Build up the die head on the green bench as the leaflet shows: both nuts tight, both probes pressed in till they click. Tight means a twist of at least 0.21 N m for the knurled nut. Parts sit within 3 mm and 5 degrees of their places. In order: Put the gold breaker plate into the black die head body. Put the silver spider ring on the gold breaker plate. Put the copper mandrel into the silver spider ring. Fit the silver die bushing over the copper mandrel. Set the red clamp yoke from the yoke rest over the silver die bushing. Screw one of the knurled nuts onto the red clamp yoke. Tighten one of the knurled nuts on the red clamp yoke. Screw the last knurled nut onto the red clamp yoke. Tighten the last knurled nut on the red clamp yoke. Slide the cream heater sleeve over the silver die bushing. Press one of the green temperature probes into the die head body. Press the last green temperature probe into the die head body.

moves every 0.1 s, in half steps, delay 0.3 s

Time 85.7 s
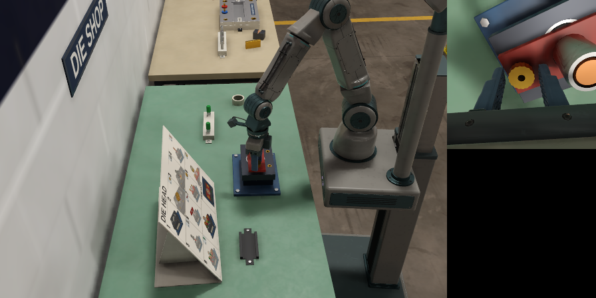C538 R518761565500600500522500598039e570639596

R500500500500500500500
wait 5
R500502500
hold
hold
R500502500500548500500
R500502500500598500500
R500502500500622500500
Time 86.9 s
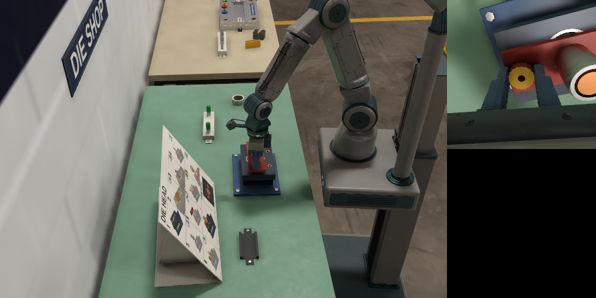C538 R518761565500600500515500599029e570639596

R500502500500624500500
R500502500500624500500
R500502500500624500500
R500502500500624500500
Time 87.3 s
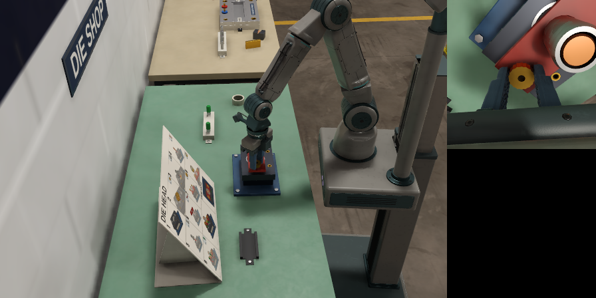C538 R518761565500600500572500570029e571639594

R500502500498624500500
R500502500498624500500
R500502500500624500500
R500502500500624500500
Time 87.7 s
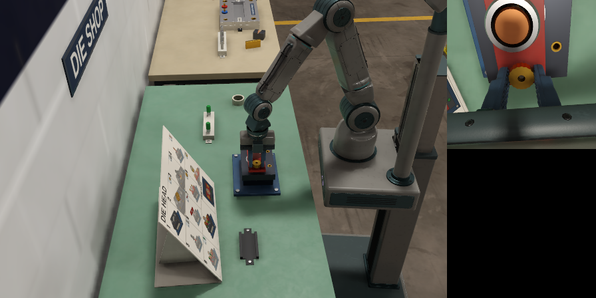C538 R518761565500600500597500478029e573638589

R500502500500624500500
R498502500500624500500
R498502500500622500500
R498502500500622502500
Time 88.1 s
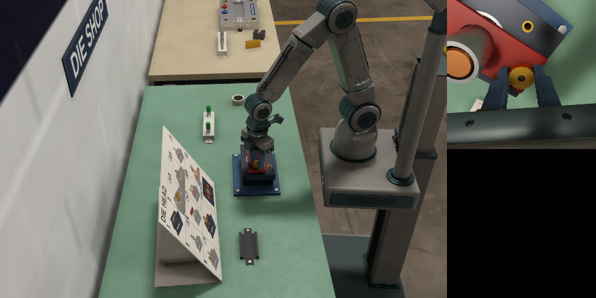C538 R518761565500600500554500416029e574638587

R498502500500624502500
R498502500500624500500
R498502500498624500500
R500502500498624502500
